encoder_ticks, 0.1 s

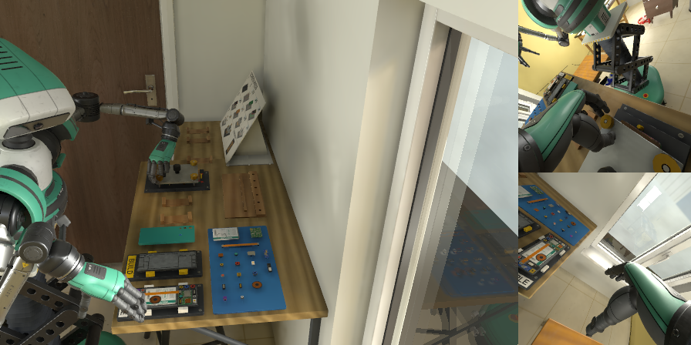R joints -4 46 60 135 71 -109 5, 322 -435 1028, 0 0 -100, 100 0 0, 96, tips 15 -12 123, 21 106 124, 4 106 125, -13 107 122, -28 104 102. L joints 68 81 -63 102 122 -95 -102, 373 340 905, 1 -1 -100, 53 85 -1, 37, tips 15 -21 124, 24 -73 125, 7 -73 125, -10 -41 65, -21 -39 59. Torso joints 221. Base. Camera 507 -1190 1761, 13 87 -48, 99 -13 3
2001,2571,2733,3584,2860,805,2104,96,15,-12,123,21,106,124,4,106,125,-13,107,122,-28,104,102,2822,2973,1335,3209,3433,967,893,37,15,-21,124,24,-73,125,7,-73,125,-10,-41,65,-21,-39,59,221,0,0,2048

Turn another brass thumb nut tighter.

2001,2571,2734,3584,2861,804,2104,96,15,-12,123,21,106,124,4,106,125,-13,107,122,-28,104,102,2794,3054,1337,3257,3474,1108,1020,37,15,-21,124,24,-73,125,7,-73,125,-10,-41,65,-21,-39,59,221,0,0,2048
